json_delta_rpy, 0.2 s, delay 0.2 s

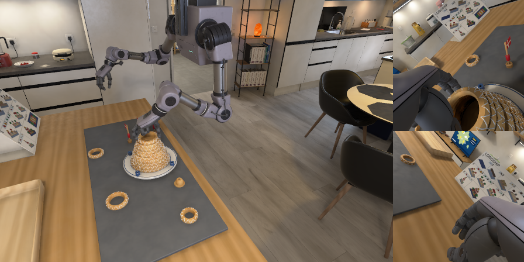R 470 -400 1035, 0 0 -100, 90 43 0, 22, tips 15 28 125, 22 65 125, 5 65 125, -11 41 66, -27 38 59. L 385 240 1014, 0 -3 -100, -94 35 -1, 84, tips 15 3 124, 25 -96 125, 5 -96 125, -12 -43 55, -28 -40 50. Base. Camera 581 1120 1583, -38 -76 -53, -90 44 1

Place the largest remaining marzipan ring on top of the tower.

{"left": {"grip": 0.84, "thumb": {"thumb_x": -1.6, "thumb_y": 10.4, "thumb_z": -1.2}, "index": {"index_x": 0.9, "index_y": -5.7, "index_z": -0.7}, "middle": {"middle_x": 0.0, "middle_y": -5.0, "middle_z": 0.0}}}
